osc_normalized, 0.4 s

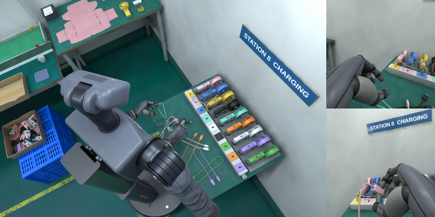R 311 -53 212, 68 53 -51, 73 -51 44, 4, tips 19 33 107, 19 59 108, 6 45 62, -10 43 56, -22 42 51. L 318 128 110, 53 -58 -62, -85 -41 -34, 8, tips 15 -30 124, 16 -63 125, 6 -44 75, -10 -40 66, -21 -39 60. Base. Camera 19 -386 1224, 26 39 -88, 65 -75 -14

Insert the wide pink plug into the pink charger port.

[0.011, 0.007, -0.085, -0.025, -0.050, 0.014, 1.00, 0.000, 0.000, 0.000, 0.000, 0.000, 0.000, 0.000, 0.000, 0.000, 0.000, 0.000, 0.000, 0.000, 0.000, 0.000, 0.016, -0.068, 0.027, 0.218, -0.178, -0.176, 0.83, 0.000, 0.000, 0.000, 0.000, 0.000, 0.000, 0.000, 0.000, 0.000, 0.000, 0.000, 0.000, 0.000, 0.000, 0.000, 0.000, 0.000, 0.000]
